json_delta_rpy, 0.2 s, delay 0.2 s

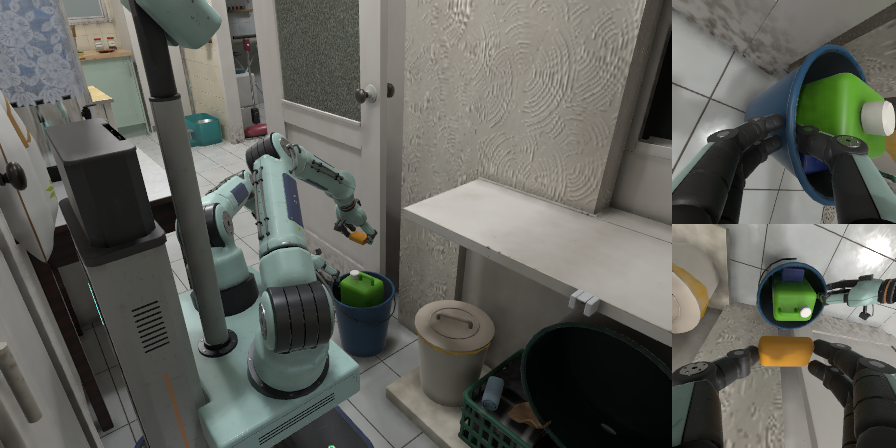R 612 281 588, 44 20 -88, -23 97 11, 64, tips 0 -42 176, 15 45 178, -15 44 178. L 623 473 260, 49 -41 -77, 35 -72 60, 3, tips 0 15 176, 15 -9 177, -15 -12 178. Camera -247 -807 1354, 51 73 -46, 81 -59 -4

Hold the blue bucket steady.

{"right": {"position": {"x": -6.6, "y": 13.6, "z": -45.5}, "rotation": {"roll": 1.1, "pitch": 2.0, "yaw": 0.2}, "grip": 0.32}, "left": {"grip": 0.00}}
